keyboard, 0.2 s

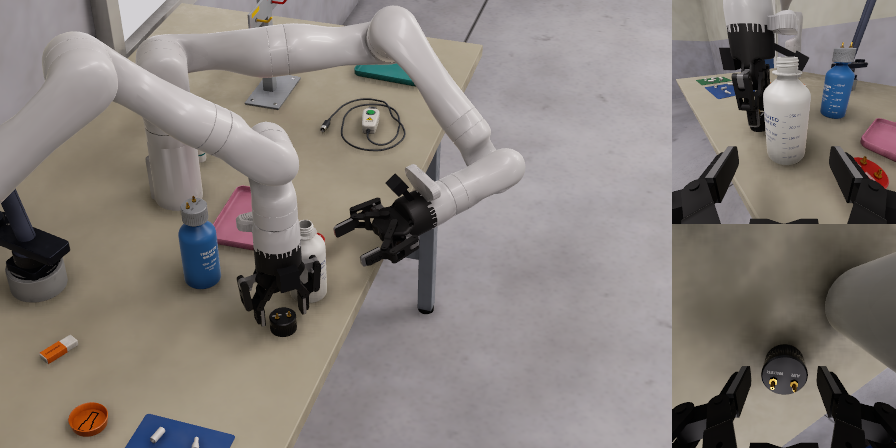R -122 1241 1376, 0 100 0, 92 0 39, 65. L 0 1210 1505, -87 14 -48, -49 0 87, 85. Camera 1284, -2 61 79, 100 3 0

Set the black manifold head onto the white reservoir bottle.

R> f11
